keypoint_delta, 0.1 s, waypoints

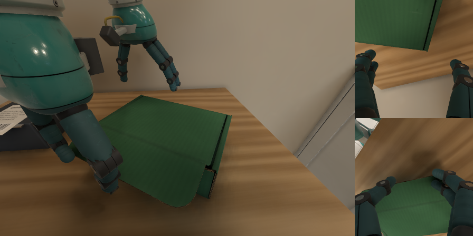R -109 142 107, -2 100 -2, -81 -1 58, 64, tips 0 -41 146, 12 40 147, -12 40 147. L -75 117 337, 9 98 18, -93 2 36, 126, tips 0 75 145, 12 -74 146, -12 -74 147. Base. Head 12 35. Camera 241, 0 57 82, 100 0 0

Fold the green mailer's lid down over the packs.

R504504500507500520501501491t500501500i500500500m500502500 L554531508500499500500499500t500501500i500500500m500500499 B500500500 E500500
